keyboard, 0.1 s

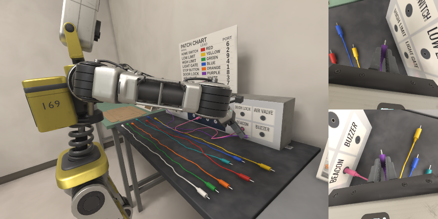R 290 300 590, 52 82 -25, -43 0 -90, 13. L -21 275 1131, 0 82 58, 100 0 0, 13. Base. Camera 371, -3 26 97, 99 12 0

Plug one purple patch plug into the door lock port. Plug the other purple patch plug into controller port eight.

R> r7 w2 q3 x13 L> d14 f1 s20 e3 x13
